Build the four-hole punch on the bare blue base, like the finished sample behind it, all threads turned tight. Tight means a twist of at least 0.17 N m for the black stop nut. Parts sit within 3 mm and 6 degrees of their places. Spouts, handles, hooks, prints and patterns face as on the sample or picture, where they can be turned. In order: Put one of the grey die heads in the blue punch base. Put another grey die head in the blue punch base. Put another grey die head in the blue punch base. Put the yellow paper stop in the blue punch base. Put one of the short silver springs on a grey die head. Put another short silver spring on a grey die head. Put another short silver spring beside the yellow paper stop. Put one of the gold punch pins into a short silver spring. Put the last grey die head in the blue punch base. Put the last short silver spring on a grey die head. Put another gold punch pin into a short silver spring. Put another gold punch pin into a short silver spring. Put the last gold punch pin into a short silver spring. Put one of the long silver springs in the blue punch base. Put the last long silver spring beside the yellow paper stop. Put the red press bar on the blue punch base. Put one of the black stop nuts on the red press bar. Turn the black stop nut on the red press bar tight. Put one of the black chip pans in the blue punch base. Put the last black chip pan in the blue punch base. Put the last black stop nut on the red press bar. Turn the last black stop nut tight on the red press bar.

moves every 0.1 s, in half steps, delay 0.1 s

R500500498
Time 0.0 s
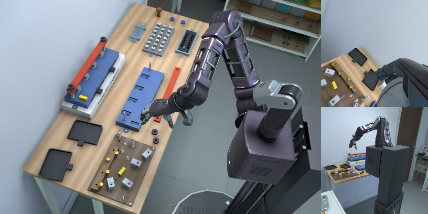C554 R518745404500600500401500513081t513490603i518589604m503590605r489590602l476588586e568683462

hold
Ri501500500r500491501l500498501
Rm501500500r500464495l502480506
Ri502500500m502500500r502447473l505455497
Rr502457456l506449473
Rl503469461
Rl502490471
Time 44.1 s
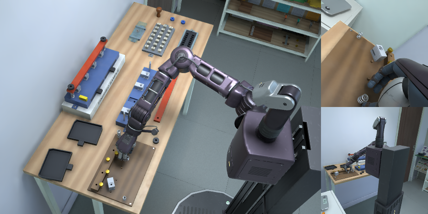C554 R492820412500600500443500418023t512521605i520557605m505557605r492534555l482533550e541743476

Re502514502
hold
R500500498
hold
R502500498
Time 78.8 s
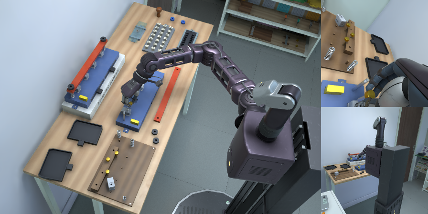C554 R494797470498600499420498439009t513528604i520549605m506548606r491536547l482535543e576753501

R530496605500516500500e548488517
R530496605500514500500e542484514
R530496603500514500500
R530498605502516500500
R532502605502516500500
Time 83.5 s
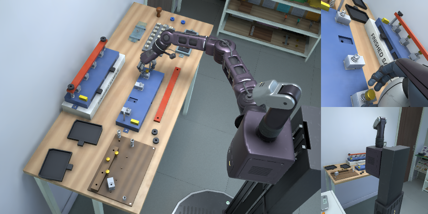C554 R509809522499600499408499462033t513516604i520562605m505562605r492534551l481534546e588754504

Rr500500502
R501486496l500500501
R501468496r500500502
R496460477r500500502l501500501
R488466441l501500501
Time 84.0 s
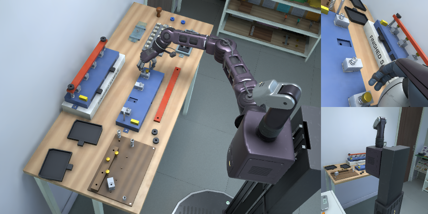C554 R508804521499600499408499462034t513516604i520562605m505562605r492534554l482533548e589752505

R480478407500502498500r500500502
R477488392
R475492388500502500500l500499501e494492501
R474492386500504500500
R476492386
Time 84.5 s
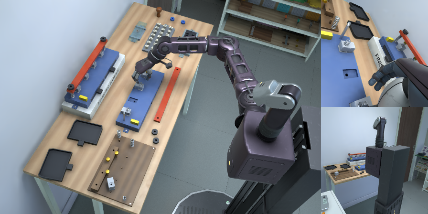C554 R502800495500600500407500464034t513516604i520562605m505562605r492534556l482533550e589750505

R476492384
R474492386500502500500
R474492386500504500500
R475494388
R476496386498502500500e441506479
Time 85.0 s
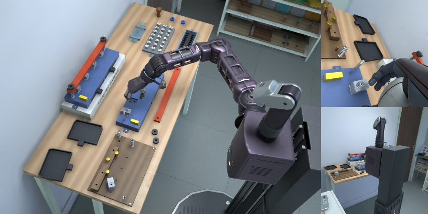C554 R496799466500600501406500466034t513516604i520562605m505562605r492534556l482533550e578752502

R475500388498504500500e432508472
R476506386e431512467
R476512386e426516458
R475514388500502500500
R475514388500504500500
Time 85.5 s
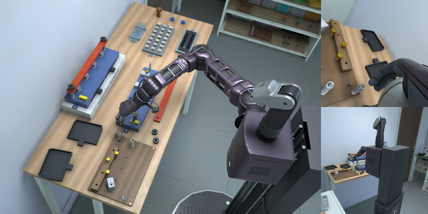C554 R489801437500600500405500468034t513516604i520562605m505562605r492534556l482533550e559755492

R476514386
R475514388500502502500
R477514388500502502500e434518425
R477514388500504500500e437512420
R477514388e441510412
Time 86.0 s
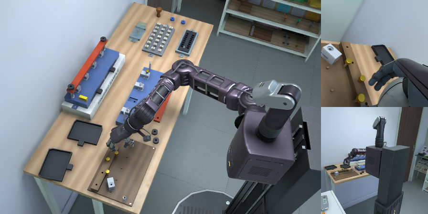C554 R483805408500600500404500471033t513516604i520562605m505562605r492534556l482532550e541760473

R477512392
R480512399500502502500
R483510414
R489508435
R495504460500502500500
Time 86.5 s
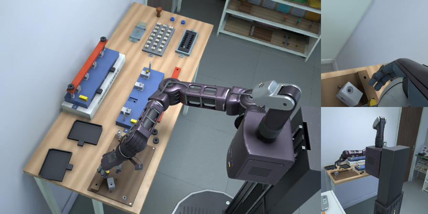C554 R478808384500600500404500472033t513516604i520562605m505562605r492534556l482533550e531763452

hold
R501498496
hold
hold
R502512498
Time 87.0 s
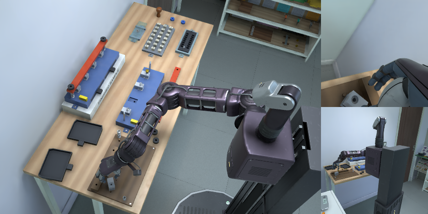C554 R477808382501600500404500473033t513516604i520562605m505562605r492534556l482532550e530764450

R504528499502498502500
R504542499
R504544499
R505538497
R503526496
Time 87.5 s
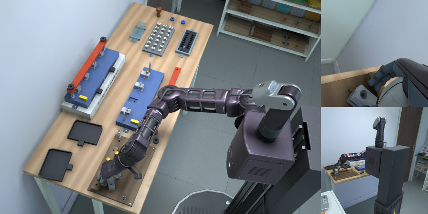C554 R478817382500600500404500472033t513516604i520562605m505562605r492534556l482532550e532769449

R500512498
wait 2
R502500498
hold
Rt500505500i500495500m500495500
hold
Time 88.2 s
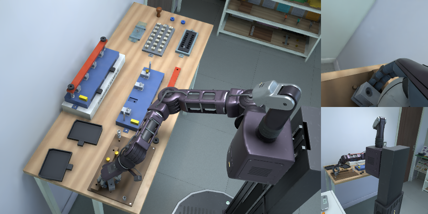C554 R478819382500600500404500472031t513517604i520561605m505561605r492534556l482532550e532770449

Rt500505500i500495500m500495500
Rt500504500i500495500m500495500
Rt500504500i500495500m500495500
Rt500499500i500497500m500495500
Rt500506498i499498499m500498498
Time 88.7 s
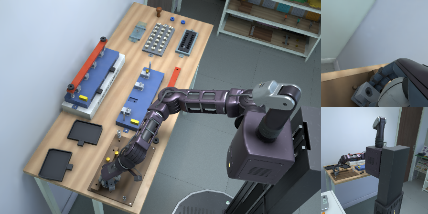C554 R478819382500600500404500472021t513521605i521555606m505555606r492534556l482532550e532770449

Rt501517495i498494498m500494497r500500498l500501498
Rt502527490i498490496m499490495l501500498
Rt503526490i498488496m499489495r500500497l501500498
R502488498i499487496m499488495l501500498e497488504
R502470498r500500498e493476505
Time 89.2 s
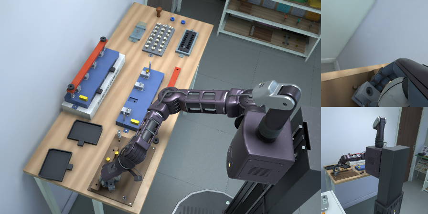C554 R478819382500600500404500472018t513524604i520555605m504554605r492534553l483533547e532769449

R504448513500496500500r500500498l500500498
R508434536500490500500r500500498l500500498
R511436563500482500500
R515454584500476500500t502524491r500500498l500501498
R517468597500474500500
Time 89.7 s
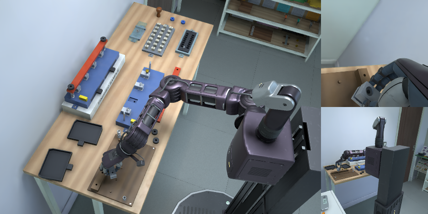C554 R480805394499600500408500461018t513524604i520555605m504555605r492533550l482533545e535761463

R518474603500472500500
R520474605500472500500r500501498l500501499e557474588
R520474605500472500500e557470577
R520476603500472498500
R518474603500472498500
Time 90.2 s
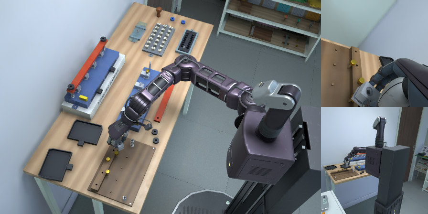C554 R484799422499600500420499440018t513524604i520554605m504555605r492534548l482535543e549755484

R518474603500470500500
R518474605502470500500r500501499
R518478603502470500500
R517478600502472500500
R517490599500472500500
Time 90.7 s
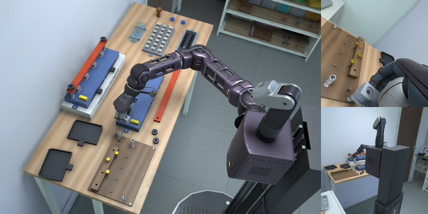C554 R488793449499600500438500421018t513524604i520554605m504555605r492535547l482535543e562753494

R517510599500472500500
R519532599502472500500
R518548593502474500500e508512503
R515556584502476500500
R513558577502478500500
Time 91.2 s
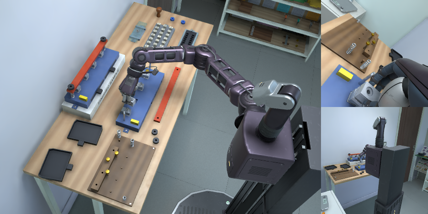C554 R492802474499600499458499409018t513524604i520554605m504555605r492535547l482535543e566756496

R511552561502482500500e484512489
R509536542502488500500i497486495r499501500e483504491
R506520525502492500500e489500492
hold
hold
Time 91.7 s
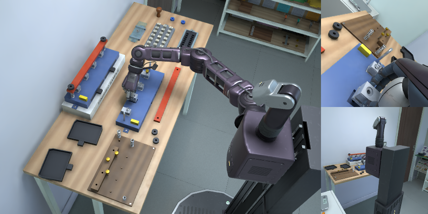C554 R494811485499600500467499405018t513524604i519555605m504554605r491536547l482535543e562758494

hold
hold
R502498498
R504502499498496498500
R506506499496492497500
R504508499t501524491i499486495e485498495
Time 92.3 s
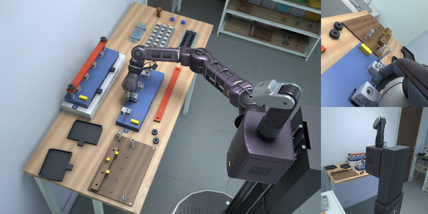C554 R494811485500600499469499405018t513524604i519555605m504554605r491536547l482535543e561759493

R502508498
R500506498500500500500
R502508498
R502508498
R502498498
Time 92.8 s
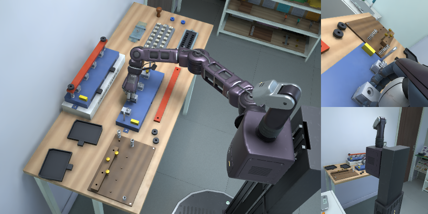C554 R494814485501600498471498404018t511524604i519554605m504555605r491536547l482535543e560758492

hold
hold
hold
hold
hold
